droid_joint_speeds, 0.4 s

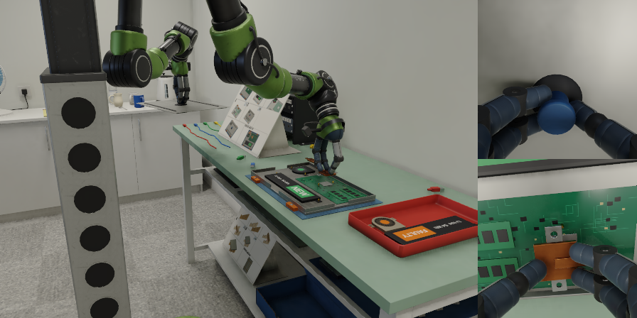R joints -27 20 62 -36 -100 -64, 525 -64 66, 0 -1 -100, 0 100 -1, 19, tips 0 -17 145, 12 18 147, -12 18 147. L joints 48 -21 131 -28 -82 -136, 236 468 213, 0 0 -100, -8 100 0, 11, tips 0 16 144, 12 -13 145, -12 -12 145. Torso joints 773. Base. Camera -116 -947 423, 36 88 -30, 92 -38 -1

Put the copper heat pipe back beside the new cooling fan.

[-0.01, 0.04, -0.11, 0.01, 0.06, 0.05, 0.97, 0.000, 0.000, 0.000, 0.000, 0.000, 0.000, 0.000, 0.000, 0.000, 0.00, 0.00, 0.00, 0.00, 0.00, 0.00, 1.00, 0.000, 0.000, 0.000, 0.000, 0.000, 0.000, 0.000, 0.000, 0.000, 0.000, 0.000, 0.000, 0.000]
